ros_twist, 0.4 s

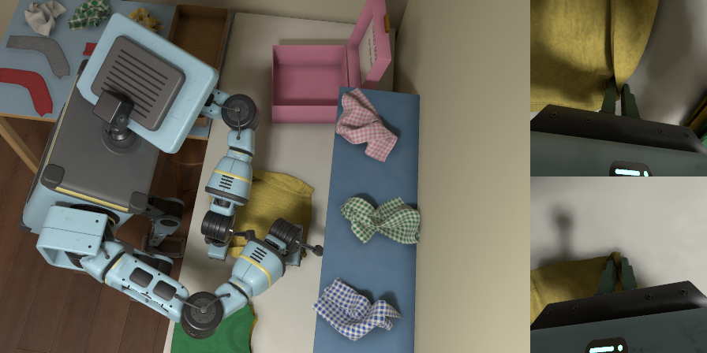R 594 -105 797, 21 9 -97, 0 -100 -9, 12. L 372 -123 794, 2 1 -100, -8 -100 -1, 10. Base. Camera 578 -639 2399, -7 43 -90, 99 13 -1

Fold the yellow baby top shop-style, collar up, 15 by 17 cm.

right_twist: {linear: {x: 0.000, y: 0.009, z: -0.001}, angular: {x: 0.02, y: -0.01, z: 0.00}}
right_gripper: {position: 0.008}
left_twist: {linear: {x: -0.001, y: 0.008, z: 0.000}, angular: {x: 0.00, y: -0.01, z: 0.00}}
left_gripper: {position: 0.007}
cmd_vel: {linear: {x: 0.000, y: 0.000}, angular: {z: 0.000}}
